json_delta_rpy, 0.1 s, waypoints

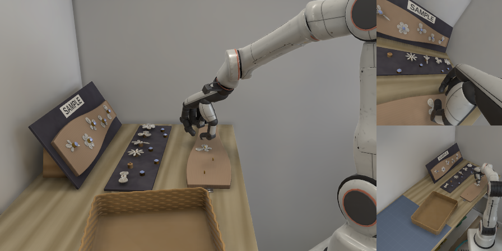R 79 -570 52, 1 -1 -100, 15 -99 1, 11, tips 24 43 155, 25 90 157, 9 62 105, -14 57 94, -30 56 84. Base. Camera 699 259 482, -54 -77 -35, -82 58 -1

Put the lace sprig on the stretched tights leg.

{"arm": {"position": {"x": 11.0, "y": -10.4, "z": 0.4}, "rotation": {"roll": -0.3, "pitch": 0.4, "yaw": -4.2}, "grip": 0.07, "thumb": {"thumb_x": 0.1, "thumb_y": -0.4, "thumb_z": 0.0}, "index": {"index_x": -0.1, "index_y": -1.8, "index_z": -0.5}, "middle": {"middle_x": -0.1, "middle_y": -0.1, "middle_z": -0.4}, "ring": {"ring_x": 0.0, "ring_y": 0.0, "ring_z": -0.3}, "little": {"little_x": 0.6, "little_y": 0.1, "little_z": -0.6}}, "base": {"forward": -0.4, "left": -0.5, "turn_left": 0.0}}
